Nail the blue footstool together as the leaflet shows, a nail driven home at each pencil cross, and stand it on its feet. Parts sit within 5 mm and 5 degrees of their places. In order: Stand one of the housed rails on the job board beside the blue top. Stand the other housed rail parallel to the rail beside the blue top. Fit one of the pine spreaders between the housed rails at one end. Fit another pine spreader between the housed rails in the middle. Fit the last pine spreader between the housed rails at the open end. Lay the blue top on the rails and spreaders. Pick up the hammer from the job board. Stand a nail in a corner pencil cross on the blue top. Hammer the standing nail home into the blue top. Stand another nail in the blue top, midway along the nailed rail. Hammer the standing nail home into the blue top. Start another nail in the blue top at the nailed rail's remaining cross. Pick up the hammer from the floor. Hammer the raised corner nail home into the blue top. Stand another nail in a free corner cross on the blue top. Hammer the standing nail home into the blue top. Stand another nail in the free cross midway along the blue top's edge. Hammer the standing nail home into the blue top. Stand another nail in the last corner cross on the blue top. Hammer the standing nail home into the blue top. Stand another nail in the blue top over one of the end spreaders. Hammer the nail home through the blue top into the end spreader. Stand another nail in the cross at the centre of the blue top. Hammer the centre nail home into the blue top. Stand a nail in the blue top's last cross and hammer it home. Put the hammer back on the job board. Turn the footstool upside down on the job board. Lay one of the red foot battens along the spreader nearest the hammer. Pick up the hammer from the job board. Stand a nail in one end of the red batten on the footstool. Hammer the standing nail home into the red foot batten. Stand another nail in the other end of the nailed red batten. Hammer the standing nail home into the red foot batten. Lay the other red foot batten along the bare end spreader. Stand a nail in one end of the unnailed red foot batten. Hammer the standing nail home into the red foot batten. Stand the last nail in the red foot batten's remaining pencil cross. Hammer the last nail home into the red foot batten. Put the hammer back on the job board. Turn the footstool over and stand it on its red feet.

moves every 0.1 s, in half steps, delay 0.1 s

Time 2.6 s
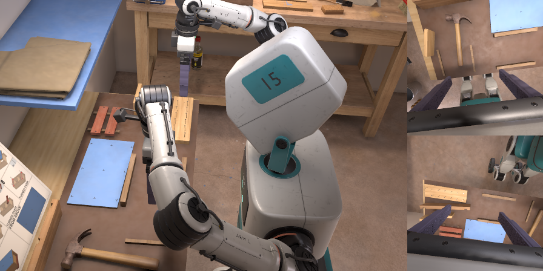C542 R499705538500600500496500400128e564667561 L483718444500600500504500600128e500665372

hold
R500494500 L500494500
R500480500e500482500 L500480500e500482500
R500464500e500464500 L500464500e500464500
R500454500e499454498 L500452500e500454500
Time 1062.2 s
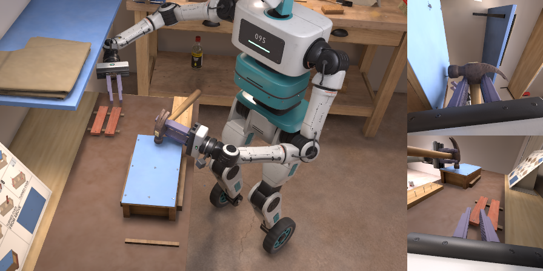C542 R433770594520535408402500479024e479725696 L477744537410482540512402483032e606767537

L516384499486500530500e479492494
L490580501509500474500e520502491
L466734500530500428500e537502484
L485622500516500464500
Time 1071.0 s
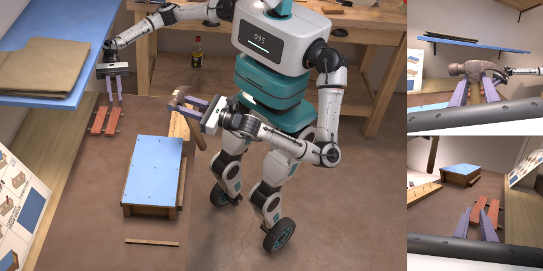C542 R432770594520535408402500479024e479726695 L488723538409500542540473588041e618755515

hold
L500498500500500500460
L500498500500500500460
L501498502501500502460
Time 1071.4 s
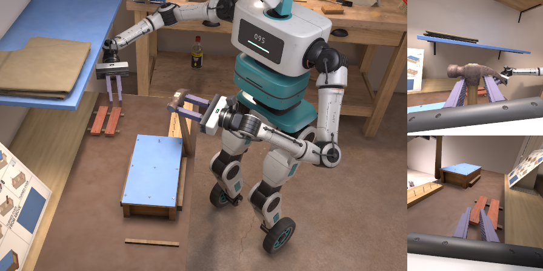C542 R432770594520535408402500479024e479726695 L488723538409500541540473588040e618754514

L501496502501500502460
hold
hold
L500500500507500496500
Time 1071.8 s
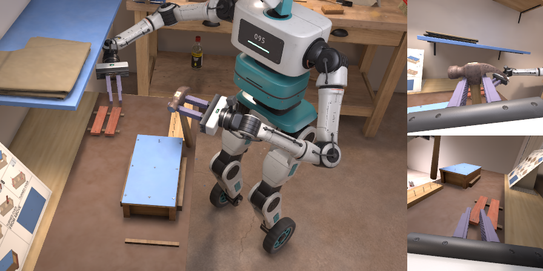C542 R432770594520535408402500479024e479725695 L488723538409500541540473588032e618755515

L492510501544500480500
L484520501583500463500
L480528502599500456500e489504506
L475532502603500453500
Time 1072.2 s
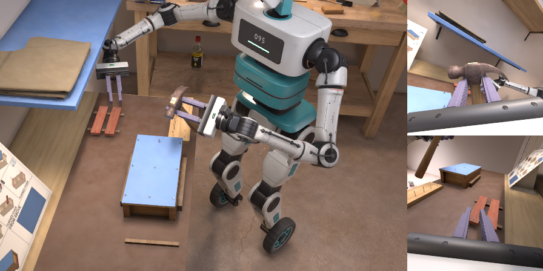C542 R432770594520535408402500479024e479726695 L485727538409500541527425560032e617756516

L467544502603502453500
L461550502595502457500
L473536502559500473500
L492510502520498490500
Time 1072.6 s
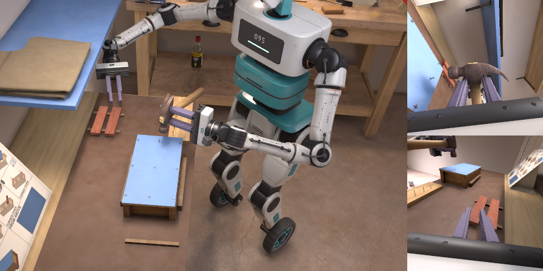C542 R432770594520535408402500479024e479725695 L478737539409500542501400500032e611758519

hold
hold
L500452494504504532500e475540560
L502412487509504560500e449558604
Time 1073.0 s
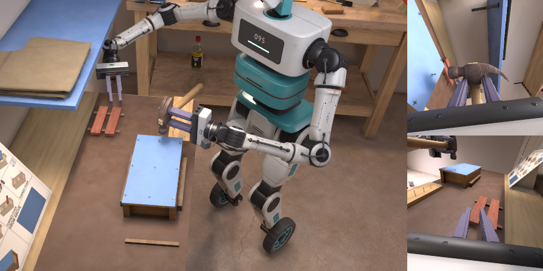C542 R432770594520535408402500479024e479726695 L478733538410491543509400498032e610761524

L505434488508500546500e460536578
L501490496506498513500e488512529
L482628502518500463500e520504498
L470738503531500427500
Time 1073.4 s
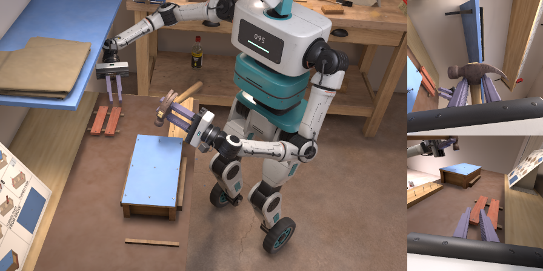C542 R432770594520535408402500479024e479725695 L477736537411481541516402490032e607766533

L492574501510500478500
L521364500477500541500
L522330497477500553500
L513422502490500522500
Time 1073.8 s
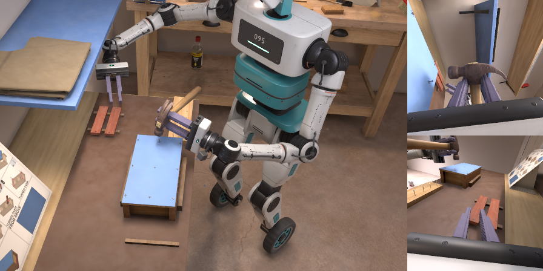C542 R432771593520535408402500479024e479726695 L478727537413474542526404494032e604766534

L486616502514500466500e523502493
L467736502531500427500e528498483
L491574499510500478500e512500498
L523362499478498543500e485498507
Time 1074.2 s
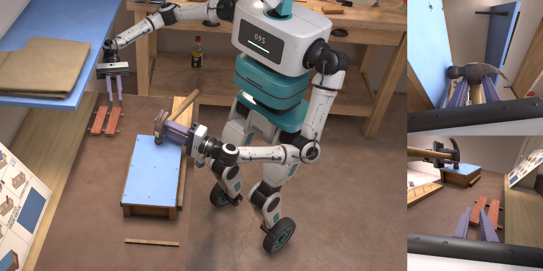C542 R433769594520535408402499479024e479725695 L476747537409489540505401485032e607766533

L522330497477500553500
L511420503490500522500
L486614502516500465500
L469734501532500429500
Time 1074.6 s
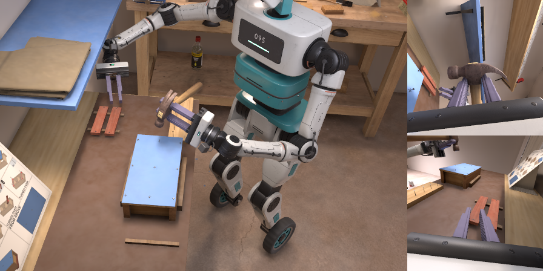C542 R432770594520535408402500479024e479725695 L477736537411481541516402489032e606766533

L494574500510500480500
L523362501478500543500e486500502
L522330497477500553500e478500503
L511418501490500522500
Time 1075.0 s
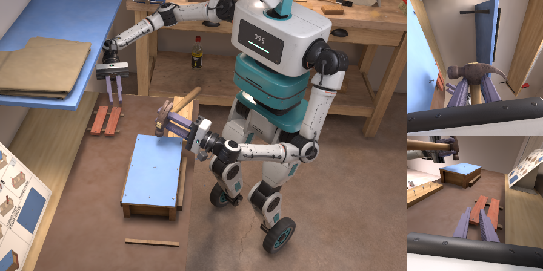C542 R432771593520535408402500479024e479726695 L478727537413474542526404493032e605766533

L486614502514500466500
L469734501532500429500
L492574501510500480500
L523362501476498543500e486498502
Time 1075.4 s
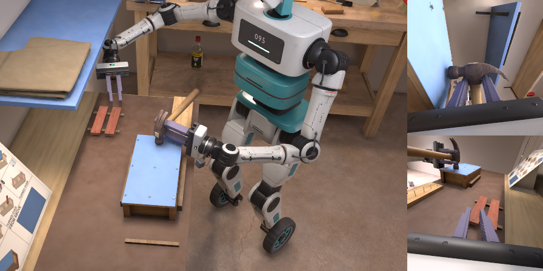C542 R433769594520535408402499479024e479725695 L476747537409489540505401484032e607766533

L522328497477500553500
L513418500492500521500
L488616502514500466500
L469736501530500430500
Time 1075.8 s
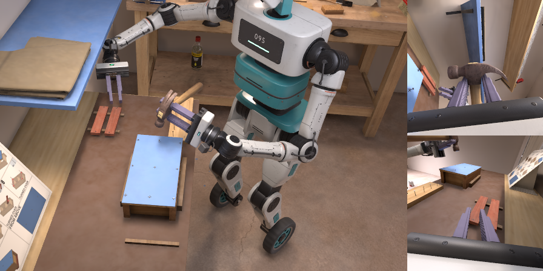C542 R432770594520535408402500479024e479726695 L477737537411481541516402489032e607766533

L491572499510500480500
L521362500478500543500e486498502
L522328497477500553500
L513418502490500522500
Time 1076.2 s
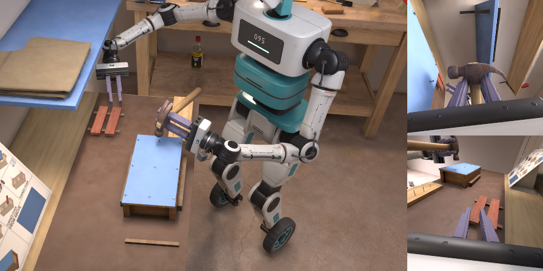C542 R432771593520535408402500479024e479726695 L478727537413474542526404493032e605765533

L488614502514500466500
L467734502532500429500
L492574501510498478500e511500496
L521362502476498543500e488498502
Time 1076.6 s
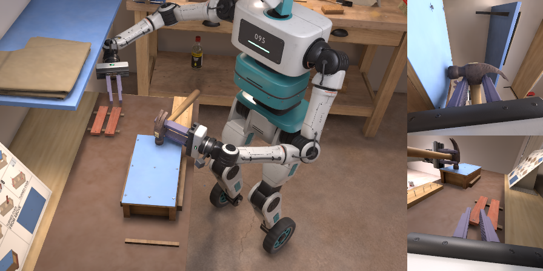C542 R433769594520535408402499479024e479725695 L476747537409489540505401484032e608765532

L522328497478500555500
L513418500492500521500
L488614502514500466500
L469734501530500430500
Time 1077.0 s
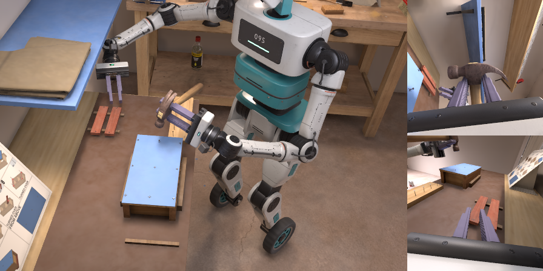C542 R432770594520535408402500479024e479725695 L477737537411481541516402489032e607766533

L492574501510500478500
L521362502478500543500e486498502
L522328497478500555500
L513418500490500522500
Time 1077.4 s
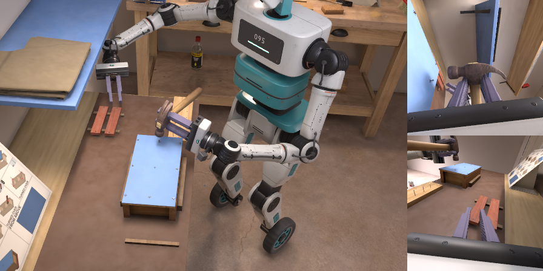C542 R432771593520535408402500479024e479726695 L478727537413474542526404493032e605765533

L486614502514500466500
L467734502532500429500
L492574501510500478500
L523366501475498539500e492496496
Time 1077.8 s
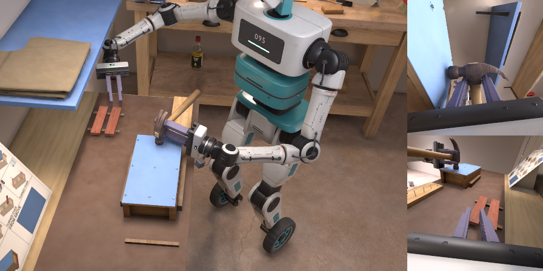C542 R433769594520535408402499479024e479725695 L476747537409489540505401484032e607766533

L520370504470500524500e507480456
L511482515476500472500
L506550511487498460500
L502518499
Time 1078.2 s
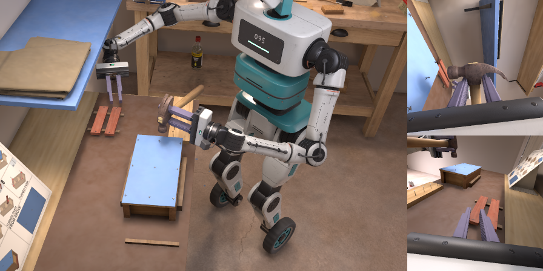C542 R432770594520535408402500479024e479726696 L479737539409499541501400500032e611759521

L500498500
hold
hold
hold
L499456498510502530500e475540567
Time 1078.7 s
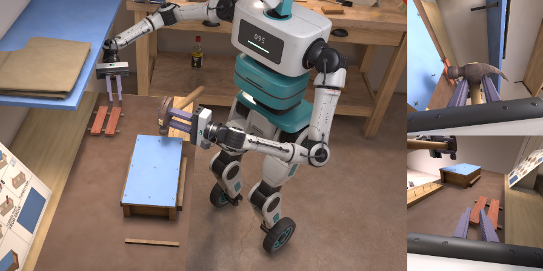C542 R432770594520535408402500479024e479726696 L478737539409500542500400501032e611759520

L501418491521504560500e446560620
L503430489519502555500
L502468493510498526500
L487582500514498477500
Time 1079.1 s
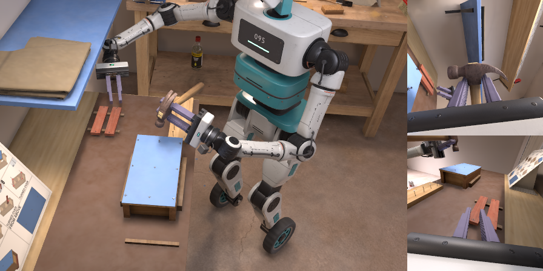C542 R432770594520535408402500479024e479725695 L479725537416466542533406490032e602767539

L468730504530500428500
L482646502518500457500
L516388499484500536500e484498503
L525334500476500556500
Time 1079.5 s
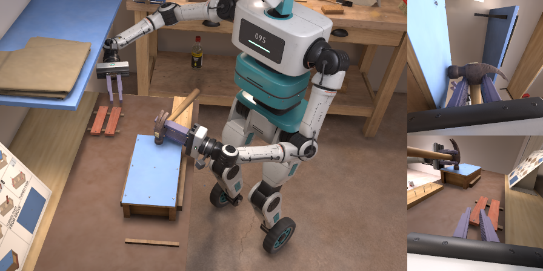C542 R433770594520535408402500479024e479726695 L476746537409483539510402481032e606768539

L518372498486500536500
L495558504507500481500
L468726500528500430500
L481644500518500459500
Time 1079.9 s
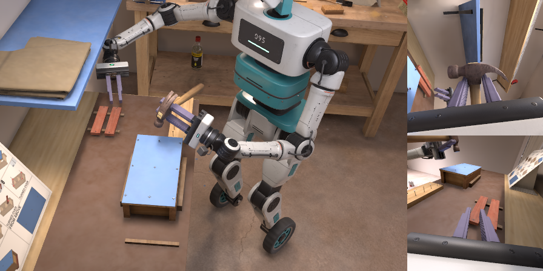C542 R432770594520535408402500479024e479726695 L477740537411478539517403484032e606768538

L516388499486500534500e484498503
L524334503474500550500e478496497
L517370501486500534500
L494558502508500479500
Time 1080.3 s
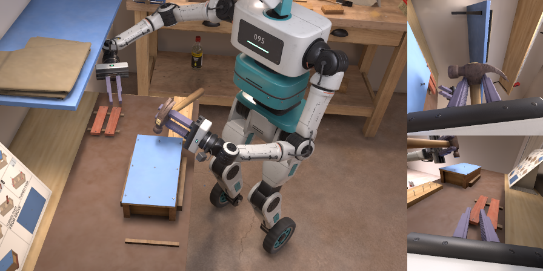C542 R432770594520535408402500479024e479726695 L478727537415466541532406489032e602768539

L468726500528500430500
L483642499518500459500
L516386499484500535500
L525332500476500556500e471498509
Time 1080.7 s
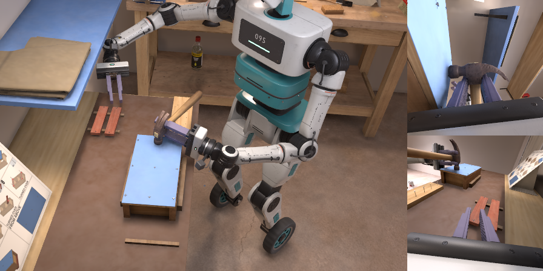C542 R433770594520535408402500479024e479726696 L476747537409483539510402480032e606768539

L516368499487498538500
L495554504507500483500
L469724501529500432500
L484642501518500459500
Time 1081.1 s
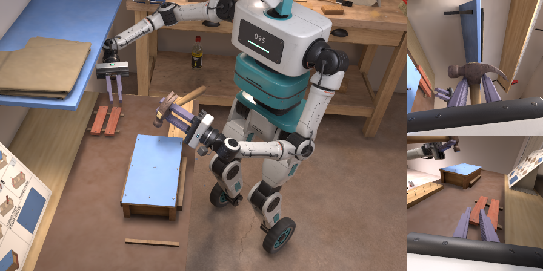C542 R432770594520535408402500479024e479726695 L477740537411478539517403483032e606768538

L516386499484500536500
L525332500476500556500e471498509
L518368498485500538500
L496554501507500481500
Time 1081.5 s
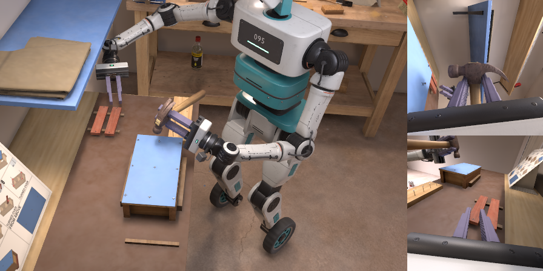C542 R432770594520535408402500479024e479725695 L478727537415467541531406489032e603767538

L468724500530500430500
L482642502518500459500
L516384499484498536500e483500505
L525330500476500556500e472500511
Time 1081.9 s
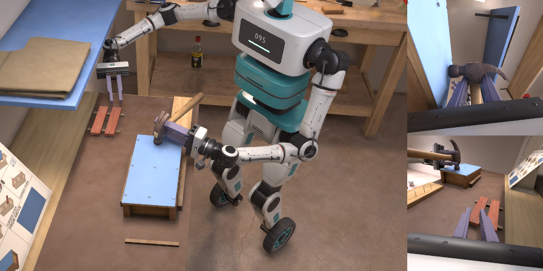C542 R433770594520535408402500479024e479726695 L476747537409483539510402481032e606768538

L518368498485500538500e475494500
L495554504507500483500e514502498
L469724501529500432500e534504489
L484642501518500459500
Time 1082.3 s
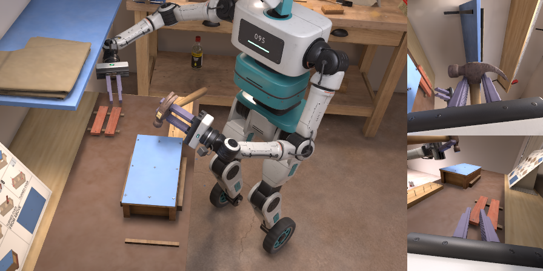C542 R432770594520535408402500479024e479726696 L477740537411478539517403483032e607768537

L516384499484500536500
L527330498476500556500
L518368498485498538500
L495554504507500483500
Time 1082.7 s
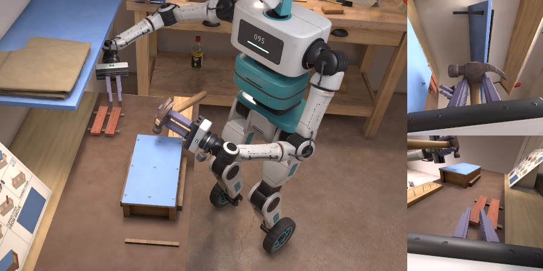C542 R432770594520535408402500479024e479726695 L478727537415468541531405489032e603768539

L469722501531500431500e537500484
L483642499518500459500e524500490
L518386498482500535500e483498505
L527330498474500557500e471502513
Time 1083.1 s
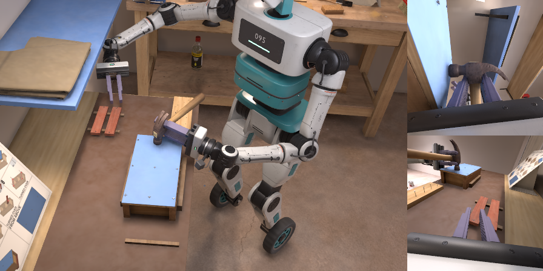C542 R433770594520535408402500479024e479726695 L476747537409483539510402480032e606768538

L516368499487498538500
L495554504507500483500
L469722501529500432500
L483640499518500459500
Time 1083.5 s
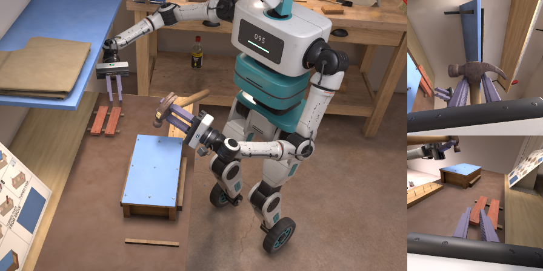C542 R432770594520535408402500479024e479726696 L477740537411478539517403483032e606768538

L516386499484500535500e486496502
L526354502468502537500e497488476
L516424510470500491500
L508536512478498450500
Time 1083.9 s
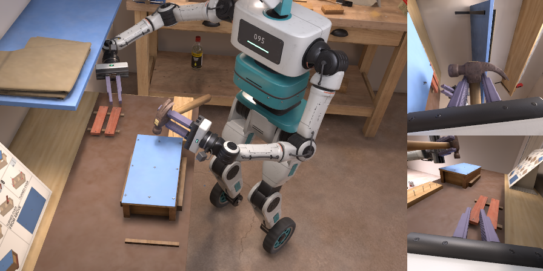C542 R432770594520535408402500479024e479726695 L478731538412478542521402492031e608764530

L503536503489498466500
hold
L501494502
hold
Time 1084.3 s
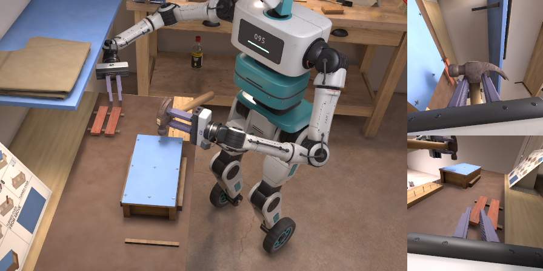C542 R432770594520535408402500479024e479725695 L478737539409500542500400500032e611759521

L506490498491500505500
L521468500452500521500
L538446501414500540500
L537446499399500547500
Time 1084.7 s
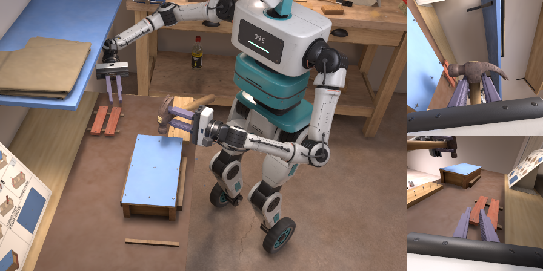C542 R432770594520535408402500479024e479725695 L482733539409500542511404524032e614758519

L529458499397500547500
L521466500397500547500
L518472498409500544500
L510484499445500526500
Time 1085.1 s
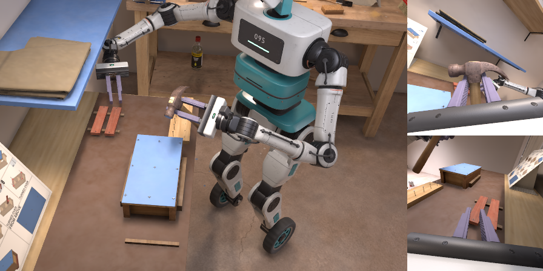C542 R432770594520535408402500479024e479725695 L488724538409500542538457582032e617756517

L504494501482500508510
L501498502498500501509
hold
hold
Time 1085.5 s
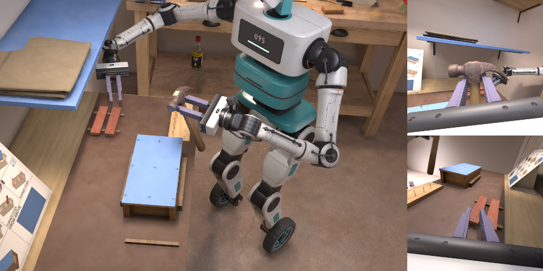C542 R432770594520535408402500479024e479725695 L489723538409500542540473588042e617756516

L500496500503500501460
L500498500500500500460
L500500500500500500490
L500498500500500500490
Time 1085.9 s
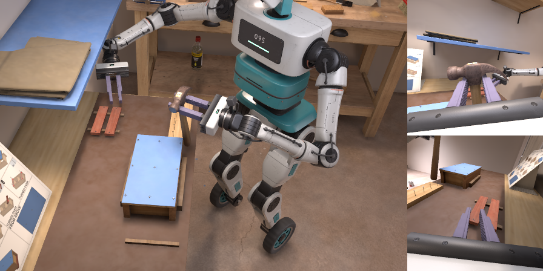C542 R432770594520535408402500479024e479725695 L489723538409500542540473587032e617756516

L498500501511500494490
L490508501548500479500
L484520501585500463500
L480528502601500453500
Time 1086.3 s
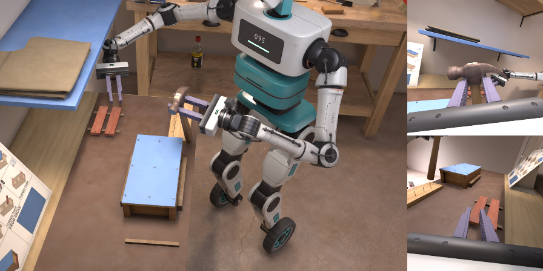C542 R432770594520535408402500479024e479725695 L487725538409500542536448577032e616757518

L475534502603500453500
L465546501603500453500
L461552502591500456500
L475532502553500475500
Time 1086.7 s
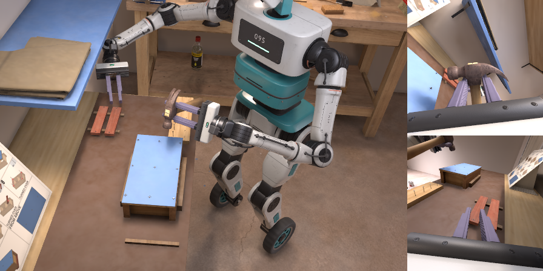C542 R432770594520535408402500479024e479725695 L480734539409500542507401515032e611760522

L494506502517498493500
hold
hold
L499462496507504529500e474534558
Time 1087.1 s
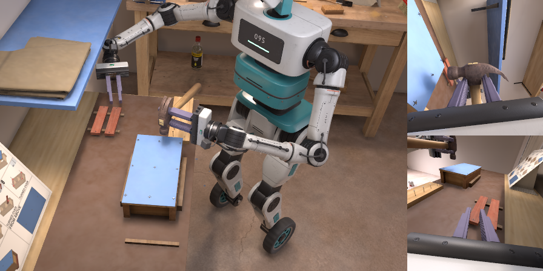C542 R432770594520535408402500479024e479725695 L479737539409500541500400500032e611760522

L499428492514506558500e443554612
L501436491513502555500
L500466494507498529500
L491562497510498486500e504510520
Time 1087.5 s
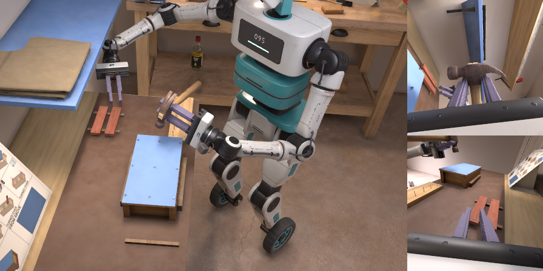C542 R432770594520535408402500479024e479725695 L479726537415468542532405492032e601768540

L473700502524500438500
L476690503524500442500
L506450500495500516500
L525342500475500554500
